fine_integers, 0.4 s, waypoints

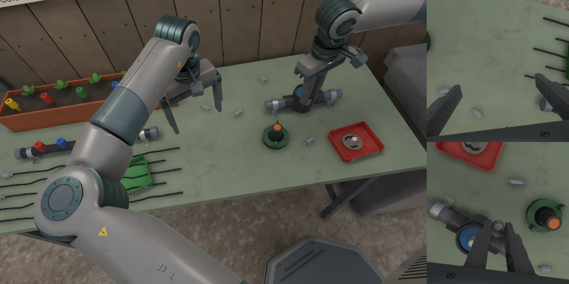R 562 -157 119, 0 0 -100, 0 100 0, 22. L 660 171 158, 0 0 -100, 0 100 0, 128. Base. Camera 250 300 706, 49 -20 -85, -50 -86 -9
56188,-15719,11886,17,-31409,0,2197,65977,17107,15847,30,31411,15,12782,0,0,0

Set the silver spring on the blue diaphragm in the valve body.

60535,-19711,13431,13,-31382,28,1609,65999,17085,15833,30,31413,19,12782,1,-5,-5
